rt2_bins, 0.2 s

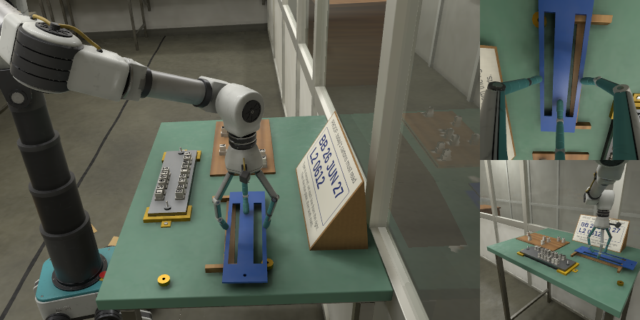R 542 -488 30, 0 1 -100, -76 65 1, 75, tips 0 -49 199, 42 32 199, -25 14 197. Base. Camera 382 -1311 680, 16 85 -50, 98 -21 -5

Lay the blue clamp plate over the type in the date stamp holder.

0 128 128 136 128 128 128 168 128 128 128 128 128 128 128 128 128 128 128 128
